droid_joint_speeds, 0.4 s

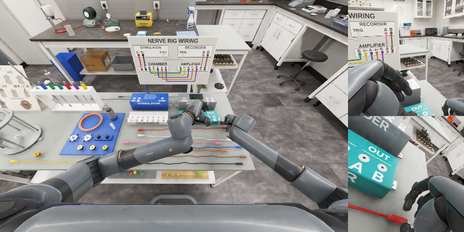R joints 5 54 -34 104 14 -56 63, 542 -334 18, -1 -1 -100, 96 -27 -1, 9, tips 17 29 108, 26 64 109, 6 44 75, -13 40 67. L joints 28 21 -63 114 -12 -57 94, 491 -155 213, 21 -64 -74, -96 2 -28, 27, tips 17 -25 124, 26 -69 125, 6 -68 125, -13 -40 67. Torso joints 715. Base. Head 0 52. Camera 125 0 662, 62 0 -79, 0 -100 0

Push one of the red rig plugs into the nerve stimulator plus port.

[0.02, -0.05, -0.01, -0.09, -0.04, 0.02, 0.03, 0.91, 0.000, 0.000, 0.000, 0.000, 0.000, 0.000, 0.000, 0.000, 0.000, 0.000, 0.000, 0.000, 0.00, 0.00, 0.00, 0.00, 0.00, 0.00, 0.00, 0.72, 0.000, 0.000, 0.000, 0.000, 0.000, 0.000, 0.000, 0.000, 0.000, 0.000, 0.000, 0.000, 0.000, 0.000, 0.000, 0.000, 0.00, 0.00]
